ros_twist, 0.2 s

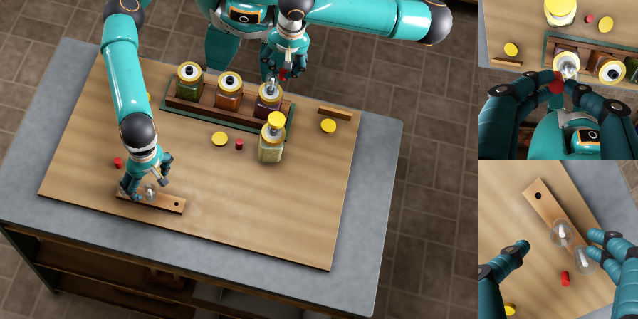R 679 -93 114, 3 4 -100, 83 -55 0, 68, tips 0 -43 146, 12 42 147, -12 42 147. L 382 143 259, 0 1 -100, 12 -99 -1, 10, tips 0 15 146, 12 -12 147, -12 -13 146. Base. Camera 1229 186 1479, -44 -6 -90, -25 97 6

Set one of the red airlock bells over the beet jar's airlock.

right_twist: {linear: {x: 0.016, y: -0.007, z: -0.008}, angular: {x: 0.00, y: 0.00, z: 0.00}}
right_gripper: {position: 0.068}
right_thumb: {thumb_x: 0.000, thumb_y: 0.000, thumb_z: 0.000}
right_index: {index_x: 0.000, index_y: 0.000, index_z: 0.000}
right_middle: {middle_x: 0.000, middle_y: 0.000, middle_z: 0.000}
left_twist: {linear: {x: -0.020, y: -0.072, z: -0.027}, angular: {x: 0.00, y: 0.00, z: 0.00}}
left_gripper: {position: 0.000}
left_thumb: {thumb_x: 0.000, thumb_y: 0.000, thumb_z: 0.000}
left_index: {index_x: 0.000, index_y: 0.000, index_z: 0.000}
left_middle: {middle_x: 0.000, middle_y: 0.000, middle_z: 0.000}
cmd_vel: {linear: {x: 0.000, y: 0.000}, angular: {z: 0.00}}
